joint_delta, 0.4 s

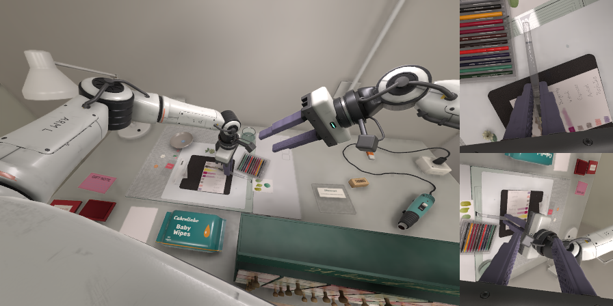R joints 98 32 -101 92 -51 47 34, 485 40 292, -3 72 -70, -16 68 71, 50. L joints 82 26 -113 73 -90 63 -42, 525 183 26, 0 2 -100, -100 1 0, 11. Torso joints 395. Base. Head 21 49. Camera 143 28 612, 62 24 -75, 36 -93 0

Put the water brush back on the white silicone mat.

R500500500500500500500500 L497499500498499496501498 B500500500 E500500
